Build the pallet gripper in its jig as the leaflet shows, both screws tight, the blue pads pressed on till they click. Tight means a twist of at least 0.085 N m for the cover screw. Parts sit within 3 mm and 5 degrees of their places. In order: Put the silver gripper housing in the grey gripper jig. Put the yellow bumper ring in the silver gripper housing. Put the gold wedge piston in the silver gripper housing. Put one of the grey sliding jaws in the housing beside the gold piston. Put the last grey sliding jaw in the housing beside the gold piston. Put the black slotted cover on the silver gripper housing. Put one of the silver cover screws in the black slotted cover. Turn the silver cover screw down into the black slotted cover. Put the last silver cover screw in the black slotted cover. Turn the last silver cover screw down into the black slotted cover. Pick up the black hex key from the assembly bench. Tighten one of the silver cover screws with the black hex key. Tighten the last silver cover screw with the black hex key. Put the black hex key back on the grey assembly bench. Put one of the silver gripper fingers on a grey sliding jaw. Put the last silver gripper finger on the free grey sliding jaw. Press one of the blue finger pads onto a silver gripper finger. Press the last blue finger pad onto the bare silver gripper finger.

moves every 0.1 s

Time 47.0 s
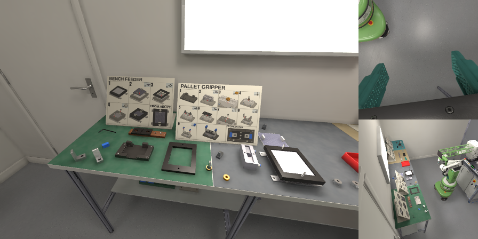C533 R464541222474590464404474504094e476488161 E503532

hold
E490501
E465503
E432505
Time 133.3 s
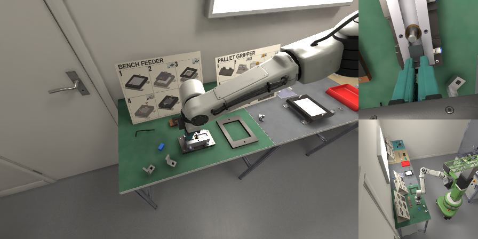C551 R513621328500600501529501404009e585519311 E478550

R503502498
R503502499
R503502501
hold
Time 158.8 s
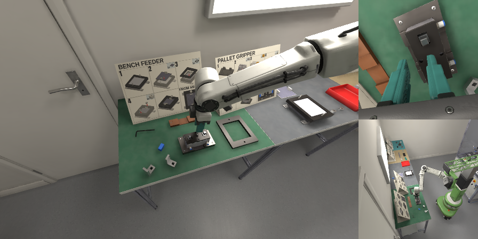C551 R524616338500600500505500400023e593515308 E478550

R507499529500530500500e496504502
R507500529500531500500e494505503
R507499529500531500500e494506503
R507500529500531500500e493505503
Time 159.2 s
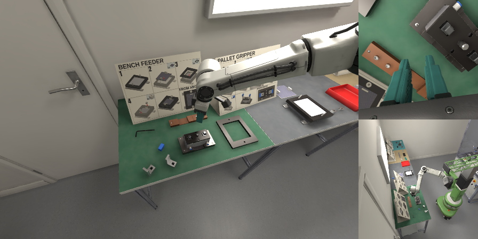C551 R527616349500600500466500406023e591518309 E478550

R507500529500530500500
R507499529500530500500
R507499529501530500500
R507501529501530500500e488505504
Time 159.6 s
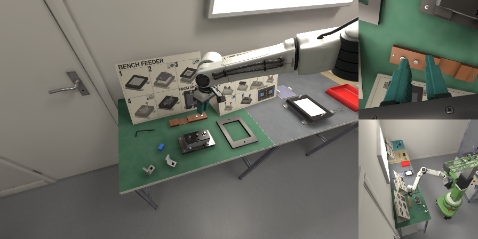C551 R530616363500600500424500435023e588521311 E478550

R506505528500529500500
R506510526500527500500
R504519517500518500500
R503526508501509499500
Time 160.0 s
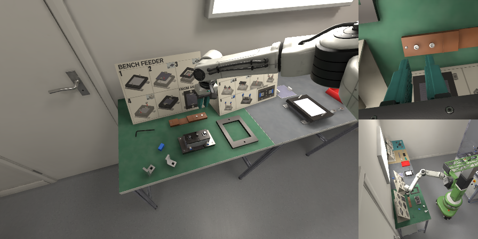C551 R532621374500600499406499467023e582527313 E478550

R501523502501503499500
R500516501
R500507500
hold
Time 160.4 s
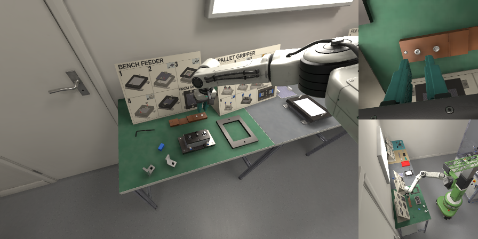C551 R533628374500600500405500469023e580532313 E478550

hold
R500500500
hold
R500505499e497501501
R500513499e496506500
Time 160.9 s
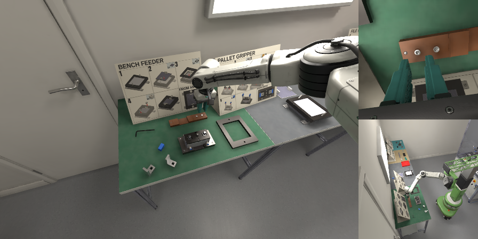C551 R533629374500600500405500469023e579532313 E478550

R500517499e495509500
R500516499
R500510500
hold
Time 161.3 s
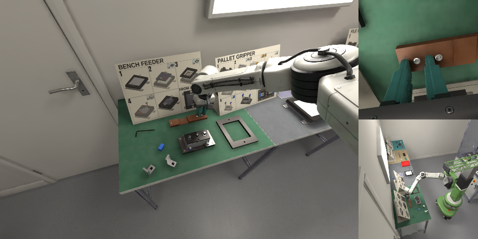C551 R532636374500600500405500469023e577536313 E478550

hold
R501500500500500500477
hold
hold
hold
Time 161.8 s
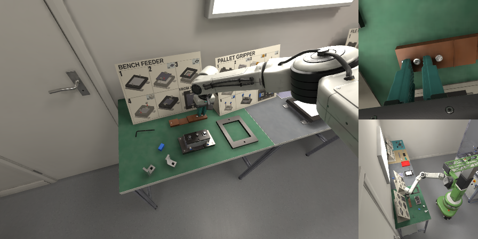C551 R533636374500600500405500469012e578536313 E478550

hold
hold
R500500500
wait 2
R500488500
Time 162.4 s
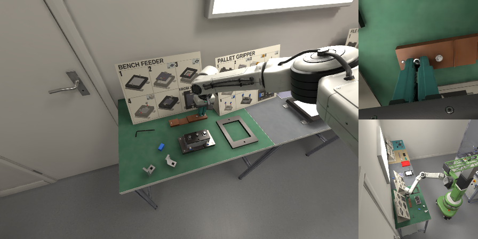C551 R533636374500600500405500469008e578536313 E478550

R500474500
R500462499
R499458496500498500500e511469499
R495460487500491500500
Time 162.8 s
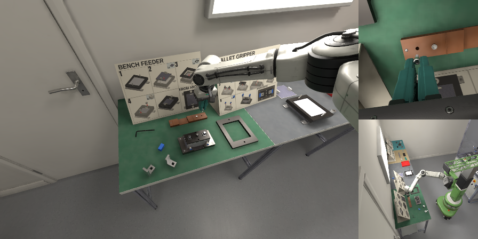C551 R532622373500600501405500468008e582527312 E478550

R491467476499484500500
R487481466499477500500
R485493459499473500500e512485495
R484500456500471500500e509488496
